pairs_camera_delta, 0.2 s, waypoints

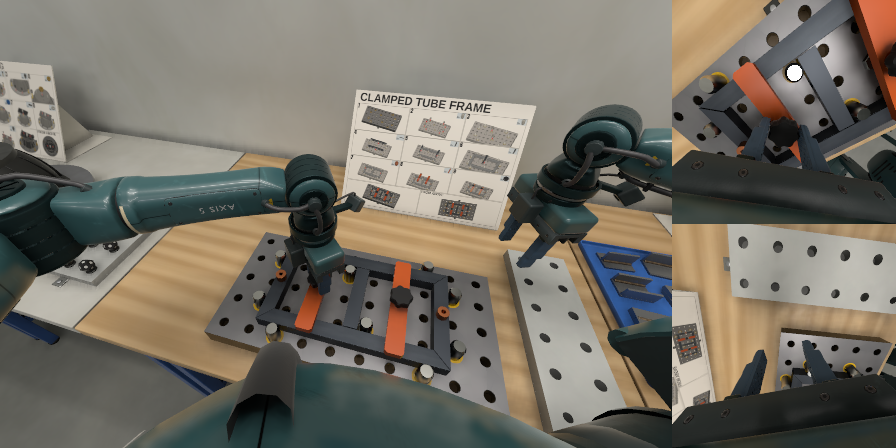R 319 41 465, -1 71 71, 7 71 -70, 50. L -32 98 481, 0 71 71, 46 63 -63, 38. Base. Head -11 45. Camera 1350, 0 -71 -71

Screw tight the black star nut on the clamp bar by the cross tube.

R: position x=+0 y=+0 z=+0 rotation rx=+0.0 ry=-0.1 rz=-0.1 | L: position x=-1 y=+0 z=+0 rotation rx=+0.0 ry=+18.7 rz=+19.4 grip=-10 | base forward=+0 left=+0 turn_left=+0.0 | head pan=-0.1 tilt=+0.0
